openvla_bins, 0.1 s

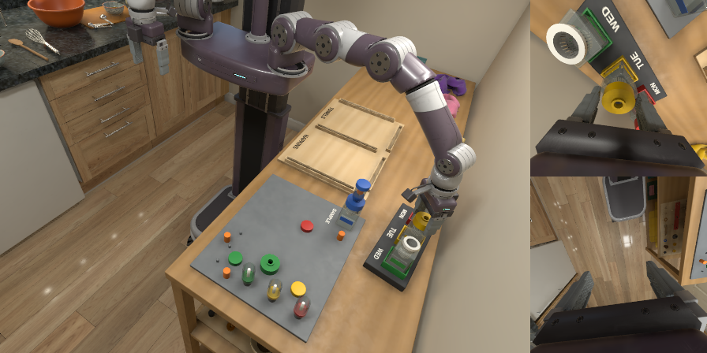R -336 -331 931, -10 71 70, 85 43 -31, 94. L 439 120 871, 5 71 71, -6 -70 71, 62. Base. Camera 1641, 10 -71 -69

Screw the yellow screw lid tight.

128 128 128 128 128 128 255 128 128 128 128 127 128 125 128 128 128
